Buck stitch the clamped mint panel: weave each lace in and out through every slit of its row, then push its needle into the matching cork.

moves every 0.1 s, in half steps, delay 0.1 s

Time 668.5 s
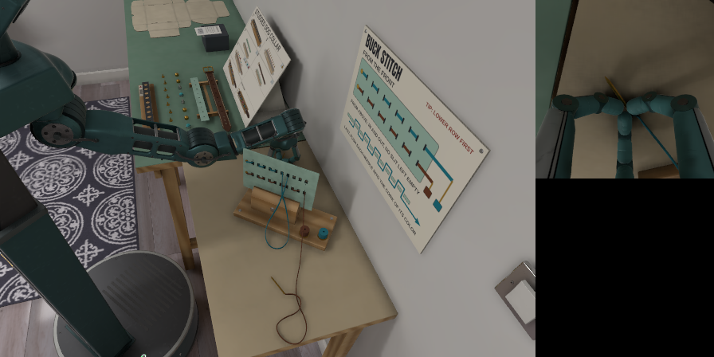C548 R523723470500600500522500402005t500490636i510506636m490506636e464676435

Rt500504500i500500501m504498500
Rt500505500m504497500
Rt500502498i497498498m503498498
Rt500502497i494497496m504498496
R500504500t500504497i493496496m506497496
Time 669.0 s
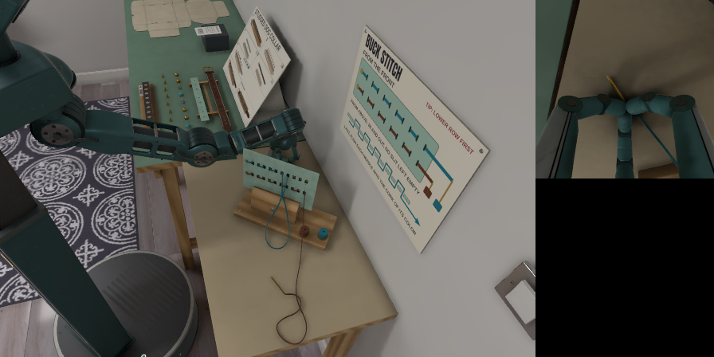C548 R523723470500600500522500402002t500492637i510506637m492504637e464676435

R500490502t500505497i492496496m506496496
R502476502i492495495m507496495
R504468502496496496500t500506496i491495494m508496494
R506470503489490491500
R512472503482484482500t500507495i490494493m509495493
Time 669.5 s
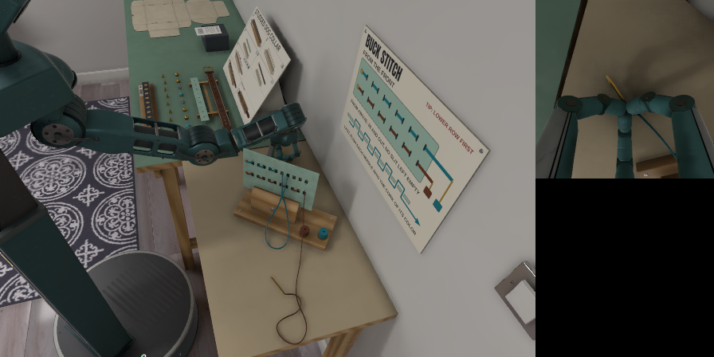C548 R523718470502600498524497403002t500493637i510506637m493504637e464675435

R518474502474478477500
R524476497465472472500t500507494i488493492m510494492
R527478491459466470500
R530482483457464469500t500508493i487493490m511494490
R531488477455462471500
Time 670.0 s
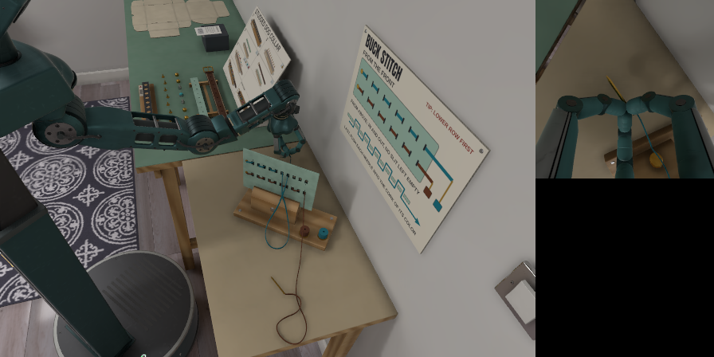C548 R530712468529592474542463417001t500493637i510506637m493504637e463672443

R529494471454462477500t500509492i486492489m512493489
R529496469454460481500
R529496469453458485500t500510492i485491488m513492488
R529494469453456489500
R527490471452456493500t500511491i483490487m515492487
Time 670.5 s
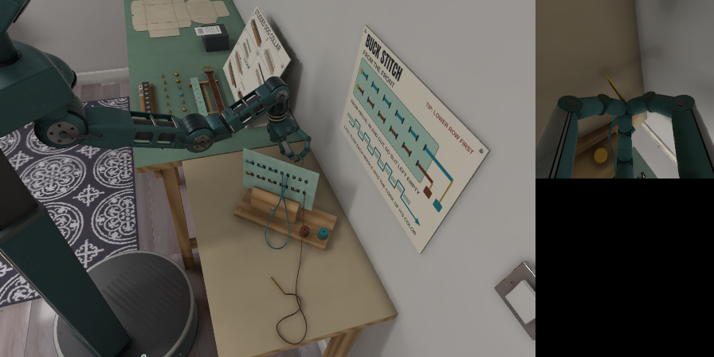C548 R539709459558568456556427460001t500493637i510506637m493504637e459675449

R525488474454456499500t500512490i483490486m515491486
R522486478453456503500
R522484480453456507500t500512489i482489484m516491484
R518480482453456511500
R516476486454458515500
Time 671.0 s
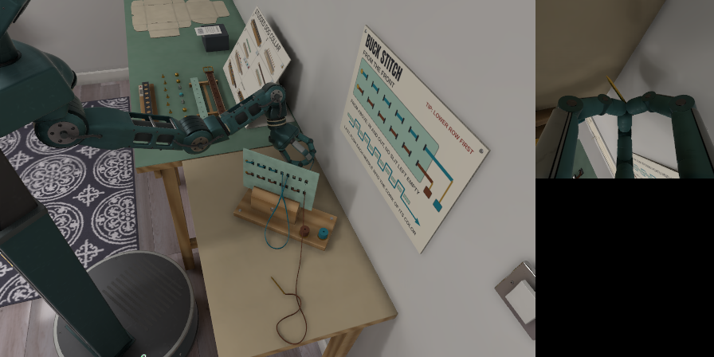C548 R546705453575551459562424518001t500493637i510506637m493504637e457678450

R513476487454460517500
R511472487454460521500
R507468487453462525500
R505464487455466529500
R499462486454468531500
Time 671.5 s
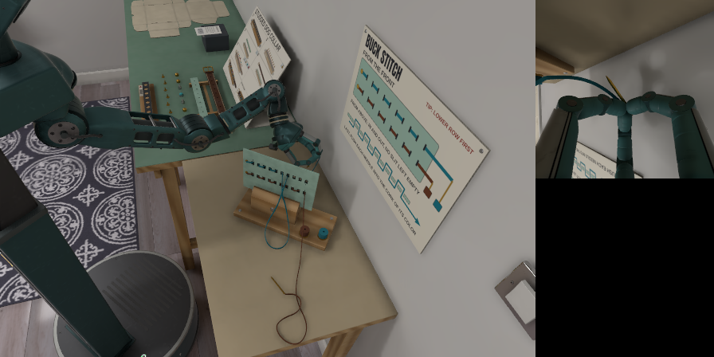C548 R549697449579551467558455568001t500493637i510506637m493504637e457677450

R496458483454470535500
R490454481456474538500
R486452476458476540500
R481454472457478544500
R477454469457482546500
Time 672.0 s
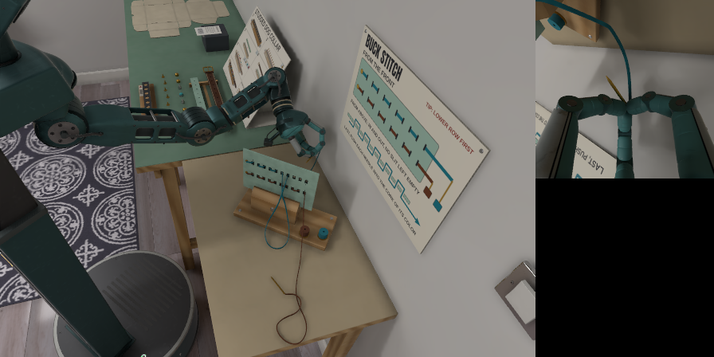C548 R547686444568563463544505590001t500493637i510506637m493504637e460671451

R473456467459486548500
R472462465460486550500
R470476461460486550500
R472490457460488550500
R477510455463488548500
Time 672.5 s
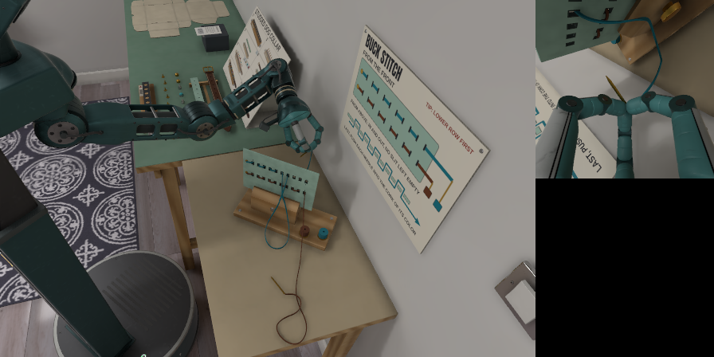C548 R539677434543572445517553583001t500493637i510506637m493504637e462667452

R481526456465488547500
R486538458470488539500
R490542465477490532500
R493538473484492522500
R496530483488494515500
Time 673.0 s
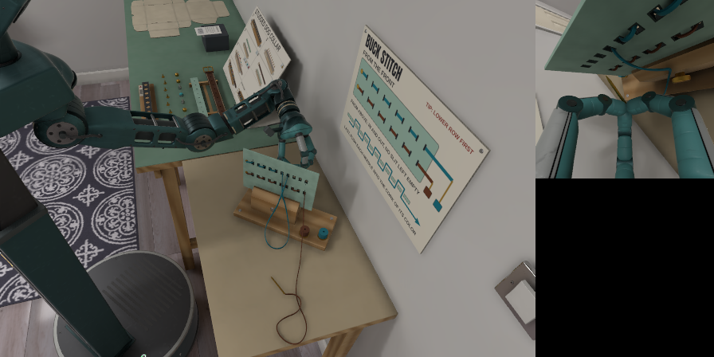C548 R534685423524567430486574566001t500493637i510506637m493504637e460674448

R499516492
hold
R500500500
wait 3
R497494492
R494488483500498502500
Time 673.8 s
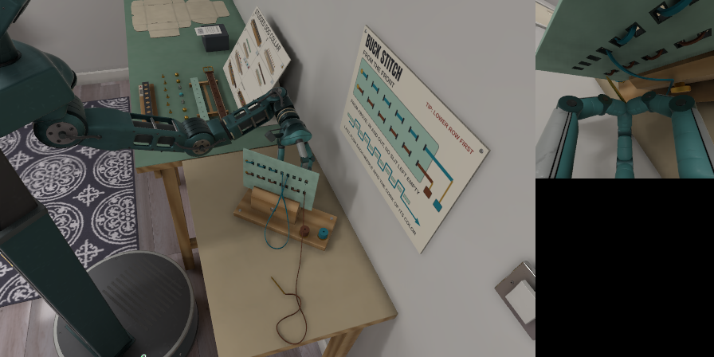C548 R534688421522565428481576563001t500493637i510506637m493504637e459677446

R492488483
R493488487500500500500
R495490489
R495490489
R495490487498500502500
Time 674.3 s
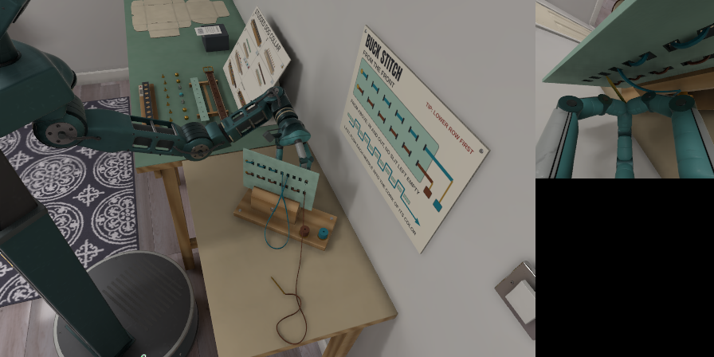C548 R532685417523566428480575563001t500493637i510506637m493504637e458680444

R495490487496500502500
R493490487496500502500
R495490487496500502500
R497492490494500503500
R497496492492500503500
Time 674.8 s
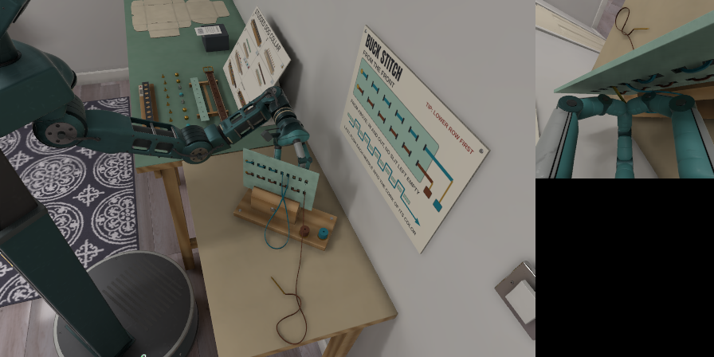C548 R531682414522564426479577561001t500493637i510506637m493504637e458682443

R498500496489500505500
R500502498487500507500
R500502498487500507500
R500502498490500503500
R500502498494500501500
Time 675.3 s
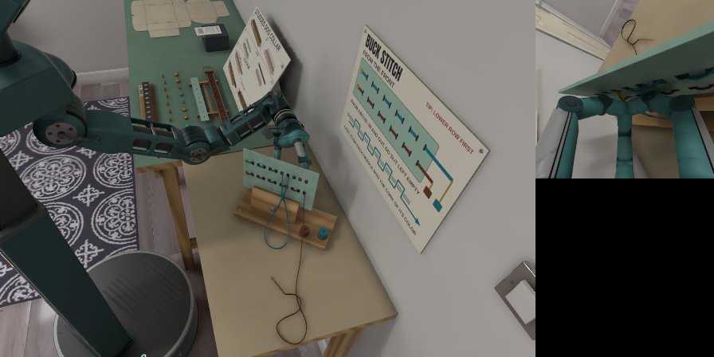C548 R530682413519557420476581553001t500493637i510506637m493504637e457682443

hold
hold
hold
hold
hold
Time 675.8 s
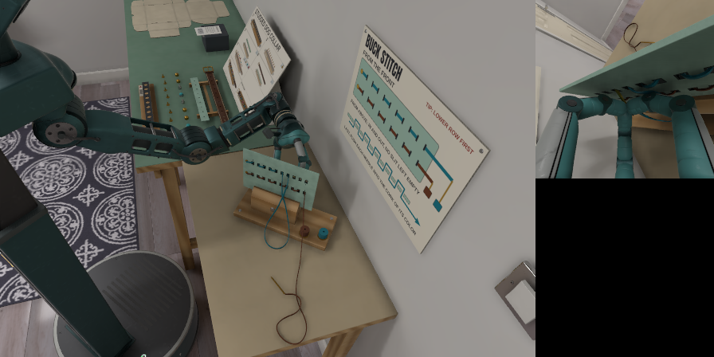C548 R530682413518555419475583551001t500493637i510506637m493504637e457682443

hold
hold
hold
Rt500511491i483490487m515491487
Rt500508494i486492491m511494491
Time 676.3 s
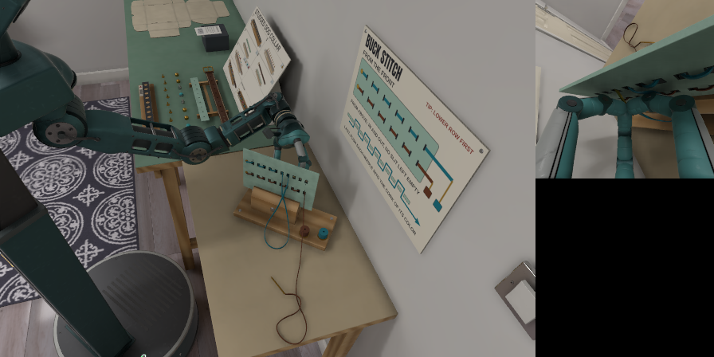C548 R530682413518555419475583551001t500493637i510506637m493504637e457682443

R500504498t500506495i489494493m509495493
R502508498t500505496i491495495m507496495
R504512500t500504497i492496496m505497496
R506518505t500503498i493496497
R507522509i494497497m504498497
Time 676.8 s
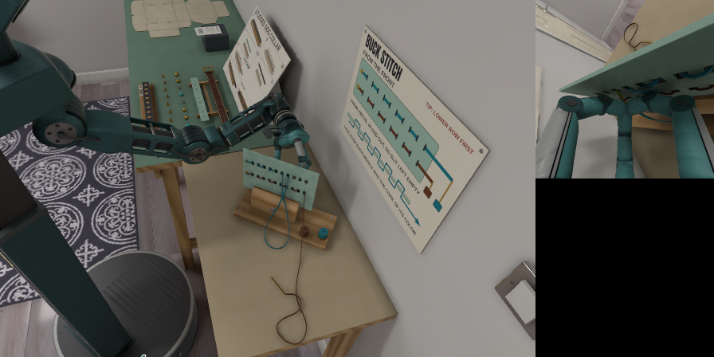C548 R530682413518555418476583550001t500493637i510506637m493504637e457682444

R509526511t500502498i495497498m503498498
R510530515
R509530513m502499498
R505522509
Ri497498498
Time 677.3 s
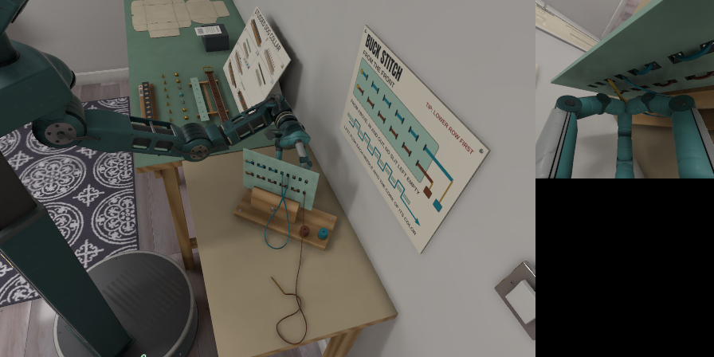C548 R532685415518555418475583550001t500492637i509505637m494504637e458680445

Rt500502499i498499499
Rm502499499
hold
hold
hold
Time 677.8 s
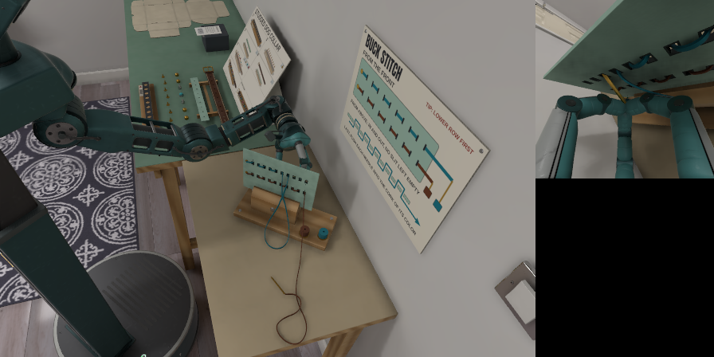C548 R532686416518555419475583550000t500492637i508505637m493504637e458681445

hold
hold
R500488500t500503498i497498498m503498498
R500478502
R498474498i496498497
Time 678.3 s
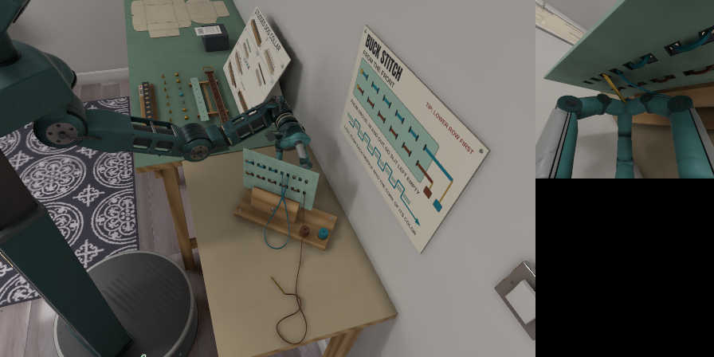C548 R532685416518555419475583550000t500492637i508505637m493504637e458681445

R496474496
R495478491m504498497
R495482491t500503498
R497488494
R497490494
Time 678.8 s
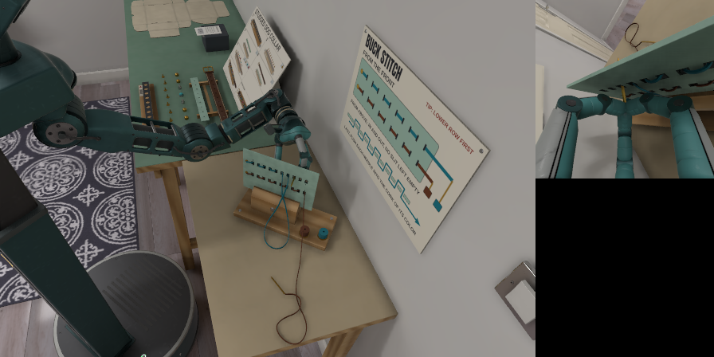C548 R531679414518555419475583551000t500493637i508504637m493504637e458680444

R497490494
R497492494i495497497
R496492496t500504498m505497497
R496492496t500504497i495497496m505497496
R496490496t500505497i494496496m506497496
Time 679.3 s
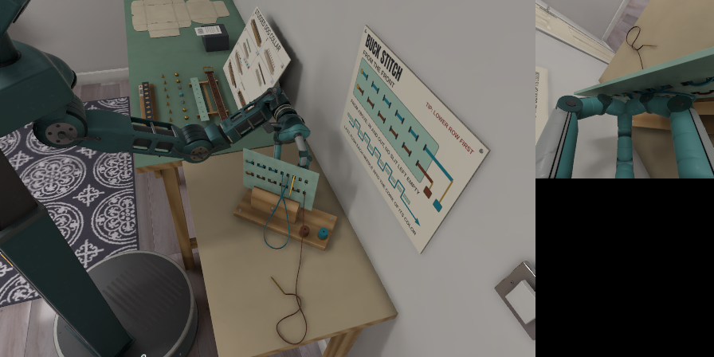C548 R530677413518555419475583551000t500493637i508504637m493504637e458681444

R498490496t500505496i493496495m507496495
R498494496
R498496498t500506496i492496494m508496494
R498498498
Ri493496495m507496495
